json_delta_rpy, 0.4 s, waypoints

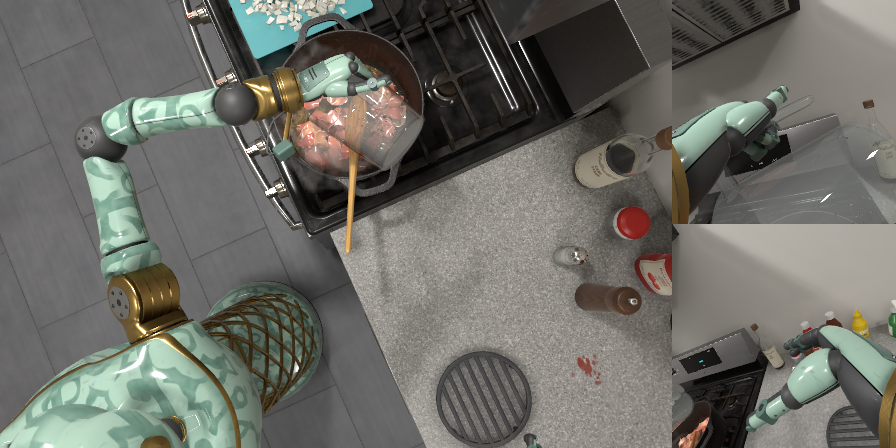R 428 -181 393, 20 92 -34, 97 -24 -8, 81, tips 13 -10 103, 18 89 104, 3 90 105. L 498 318 327, 68 -36 -64, -74 -31 -60, 0, tips 55 -80 66, 19 -36 51, 4 -38 47. Camera 352 97 1135, 2 8 -100, 91 -41 -2

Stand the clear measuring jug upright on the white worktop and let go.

{"right": {"rotation": {"roll": 0.1, "pitch": 0.0, "yaw": 0.0}}, "left": {"position": {"x": 15.1, "y": -39.7, "z": 0.0}, "rotation": {"roll": 13.1, "pitch": 3.9, "yaw": -4.8}, "thumb": {"thumb_x": -1.2, "thumb_y": -0.3, "thumb_z": 0.6}, "index": {"index_x": 1.0, "index_y": -3.1, "index_z": -2.8}, "middle": {"middle_x": 0.3, "middle_y": -4.2, "middle_z": -2.9}}}
